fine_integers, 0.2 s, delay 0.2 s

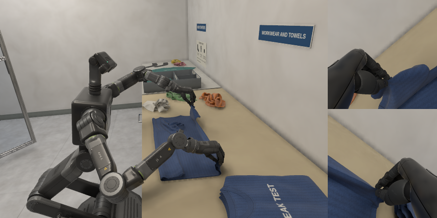R 625 -374 865, 47 -2 -88, 88 -5 47, 0, tips 15 38 125, 21 51 126, 2 48 125, -12 47 122, -28 49 109. L 619 102 962, 37 -7 -93, -91 16 -37, 0, tips 12 -41 125, 22 -51 126, 2 -51 125, -13 -47 122, -27 -49 109. Base. Camera 321 -1167 1458, 9 92 -37, 99 -12 -6
62458,-37400,86468,19952,18952,4698,0,1507,3836,12457,2088,5066,12574,216,4759,12472,-1245,4681,12164,-2801,4915,10950,61858,10228,96223,-18416,21952,-4276,0,1200,-4078,12465,2164,-5057,12574,239,-5087,12483,-1255,-4745,12205,-2724,-4895,10942,0,0,0

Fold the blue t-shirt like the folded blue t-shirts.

64867,-37391,86549,19940,18919,4737,60,1985,7409,10570,1883,2832,11469,466,3884,11964,-1246,4764,12167,-2792,4911,10950,61823,10223,96250,-18415,21976,-4265,0,1959,-7702,10557,1893,-2934,11562,522,-4154,11980,-1255,-4738,12204,-2712,-4949,10940,-2236,4,-1
